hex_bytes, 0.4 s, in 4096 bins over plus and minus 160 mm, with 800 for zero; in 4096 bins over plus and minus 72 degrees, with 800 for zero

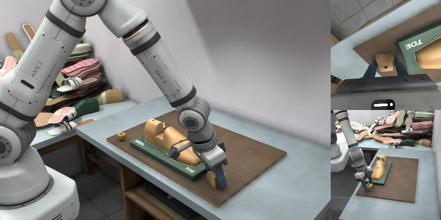R 126 536 745, 29 95 13, -38 -1 92, 49. Camera 568, -1 40 92, 100 4 0

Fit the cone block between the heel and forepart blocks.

7B09785F18598028EAA52
